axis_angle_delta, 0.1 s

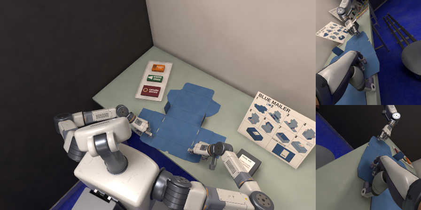R 399 -178 4, 0 14 -99, 0 99 14, 29, tips 16 16 107, 16 78 107, 6 44 74, -10 40 66, -21 39 60. L 400 170 4, -1 -14 -99, 0 99 -14, 30, tips 16 -16 107, 16 -78 108, 6 -43 74, -10 -40 66, -22 -39 60. Base. Camera -146 -382 1352, 47 35 -81, 45 -89 -12

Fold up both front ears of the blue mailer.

right position: 0.3 0.5 -0.5; rotation: -0.39 -0.84 0.36 0.1; gripper: 2.9; thumb: 0.0 0.0 0.0; index: 0.0 0.0 0.0; middle: 0.0 0.0 -0.1; ring: 0.0 0.0 0.0; little: 0.0 0.0 -0.1
left position: 0.2 -0.5 -0.5; rotation: 0.32 0.91 0.25 0.1; gripper: 3.0; thumb: 0.0 0.0 0.0; middle: 0.0 0.0 0.0; ring: 0.0 0.0 0.0; little: 0.0 0.0 0.0
base: 0.0 0.0 0.0
